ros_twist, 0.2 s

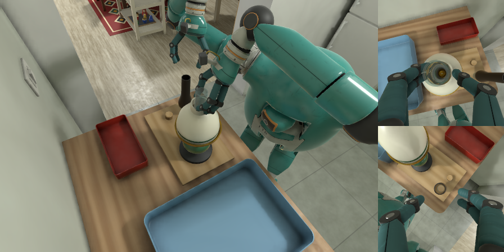R 238 -364 252, 33 10 -94, 28 -96 0, 65, tips 0 -42 146, 12 41 146, -12 41 147. L 379 -213 272, 44 -26 -86, -63 -77 -9, 43, tips 0 30 145, 12 -27 147, -12 -33 147. Base. Camera 744 -2 721, -49 -33 -81, -59 80 3

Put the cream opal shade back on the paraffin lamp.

right_twist: {linear: {x: 0.000, y: 0.000, z: 0.000}, angular: {x: 0.00, y: 0.00, z: 0.00}}
right_gripper: {position: 0.062}
right_thumb: {thumb_x: 0.000, thumb_y: 0.015, thumb_z: 0.000}
right_index: {index_x: 0.000, index_y: -0.018, index_z: 0.000}
right_middle: {middle_x: 0.000, middle_y: -0.015, middle_z: 0.000}
left_twist: {linear: {x: 0.000, y: 0.000, z: 0.000}, angular: {x: 0.00, y: 0.00, z: -0.02}}
left_gripper: {position: 0.028}
left_thumb: {thumb_x: 0.000, thumb_y: 0.024, thumb_z: 0.007}
left_index: {index_x: 0.000, index_y: -0.010, index_z: 0.005}
left_middle: {middle_x: 0.000, middle_y: -0.027, middle_z: 0.010}
cmd_vel: {linear: {x: 0.000, y: 0.000}, angular: {z: 0.00}}
